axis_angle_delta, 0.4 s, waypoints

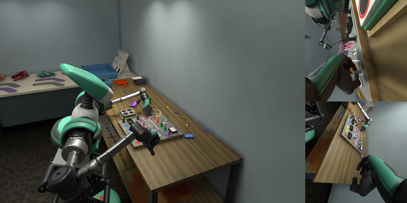R 435 -293 1006, 43 -3 -90, 8 100 0, 13, tips 18 28 106, 17 67 108, 7 44 74, -10 40 66, -22 39 60. L 520 392 846, 64 -41 -65, 54 84 0, 1, tips 17 -35 106, 19 -57 107, 7 -45 63, -11 -43 55, -22 -42 50. Base. Camera 309 -1164 1667, 12 90 -41, 99 -13 0

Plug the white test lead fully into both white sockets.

right position: 0.2 0.2 0.0; gripper: 1.3; thumb: 0.0 -0.1 0.0; index: 0.0 0.0 0.0; middle: 0.0 0.0 0.0; ring: 0.0 0.0 0.0; little: 0.0 0.0 0.0
left position: 0.3 0.2 -1.0; rotation: 0.02 0.97 0.23 0.9; gripper: 0.0; thumb: 0.2 -1.4 -0.8; index: 0.3 1.4 -0.8; middle: 0.0 0.1 0.0; ring: 0.0 0.1 0.0; little: 0.0 0.0 0.0
base: 0.0 0.0 0.0
